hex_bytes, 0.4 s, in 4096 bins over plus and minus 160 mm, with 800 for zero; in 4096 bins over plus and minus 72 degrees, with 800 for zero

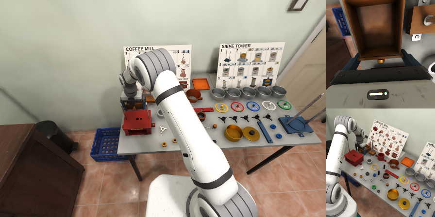R -176 707 583, 0 100 0, 100 0 5, 110. Base. Camera 731, 0 78 63, 100 0 0

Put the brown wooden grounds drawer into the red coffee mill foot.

7FE80080580080080022E800800800
